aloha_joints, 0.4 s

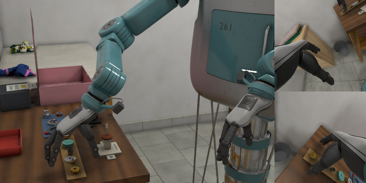R joints 55 29 -76 83 19 -71 87, 556 -178 853, 3 6 -100, 92 -40 0, 96, tips 15 -11 123, 23 104 125, 6 105 125. L joints -4 25 -47 140 -19 -92 49, 280 119 899, 0 0 -100, -100 0 0, 96, tips 15 12 123, 21 -106 124, 4 -106 125. Torso joints 382. Camera 952 517 1306, -62 -71 -33, -75 66 0
[-0.073, 0.443, -0.824, 2.451, -0.324, -1.611, 0.853, 1.00, 0.015, 0.012, 0.123, 0.021, -0.106, 0.124, 0.004, -0.106, 0.125, 0.956, 0.505, -1.323, 1.444, 0.340, -1.231, 1.525, 1.00, 0.015, -0.011, 0.123, 0.023, 0.104, 0.125, 0.006, 0.105, 0.125, 0.382]

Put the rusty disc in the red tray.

[-0.072, 0.442, -0.824, 2.455, -0.324, -1.615, 0.852, 1.00, 0.015, 0.012, 0.123, 0.021, -0.106, 0.124, 0.004, -0.106, 0.125, 1.008, 0.590, -1.321, 1.637, 0.403, -1.372, 1.527, 0.64, 0.015, 0.013, 0.125, 0.024, 0.085, 0.126, 0.006, 0.085, 0.125, 0.381]
